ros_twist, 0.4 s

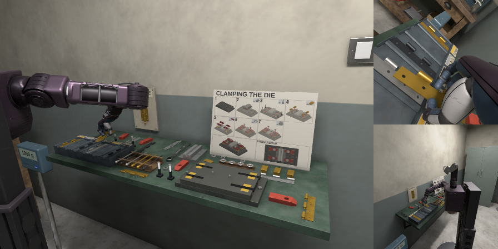R 382 -243 86, 0 0 -100, 49 87 0, 9, tips 14 23 91, 15 52 92, 5 38 53, -9 36 47, -18 35 43. Base. Camera -742 -631 469, 96 -2 -29, -3 -100 -5

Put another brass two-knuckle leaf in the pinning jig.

twist: {linear: {x: -0.067, y: -0.018, z: -0.001}, angular: {x: -0.05, y: 0.12, z: -0.03}}
gripper: {position: 0.000}
thumb: {thumb_x: 0.000, thumb_y: 0.000, thumb_z: 0.000}
index: {index_x: 0.000, index_y: 0.000, index_z: 0.000}
middle: {middle_x: 0.000, middle_y: 0.000, middle_z: 0.000}
ring: {ring_x: 0.000, ring_y: 0.000, ring_z: 0.000}
little: {little_x: 0.000, little_y: 0.000, little_z: 0.000}
cmd_vel: {linear: {x: 0.000, y: 0.000}, angular: {z: 0.000}}
